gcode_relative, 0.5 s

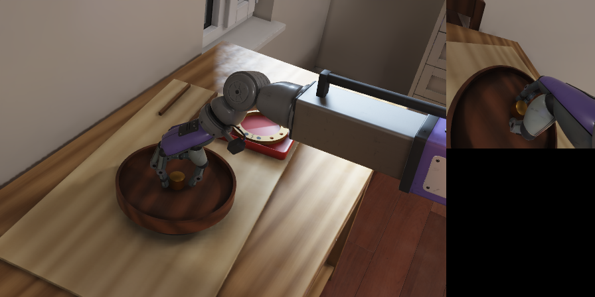R 754 -184 848, -1 -1 -100, 97 22 -1, 36, tips 15 22 122, 23 73 123, 7 73 123, -9 30 77, -18 32 68. Base. Camera 572 487 1484, 12 -77 -62, -97 -23 10

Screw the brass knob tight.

G91 G1 X0.6 Y0.1 Z0.1 A0.2 B-0.1 C59.1 S26.7
M100 (thumb) -0.2 5.2 0.3
M100 (index) 0.0 -2.9 0.0
M100 (middle) 0.0 -6.3 0.0
M100 (ring) 0.8 0.5 1.1
M100 (little) -0.3 -0.2 1.4
